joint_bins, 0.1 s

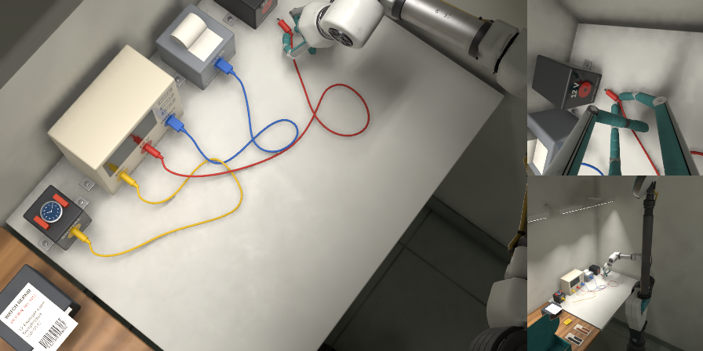R joints 101 76 -108 75 -95 51 19, 652 -593 864, 48 -14 -87, -83 25 -50, 43, tips 0 54 154, 13 8 200, -13 7 200. Torso joints 304. Base. Camera 289 23 2263, 16 -23 -96, -82 -57 0

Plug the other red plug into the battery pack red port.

127 127 128 127 129 127 128 63 128 128 128 128 128 128 128 128 128 128 128 128 128
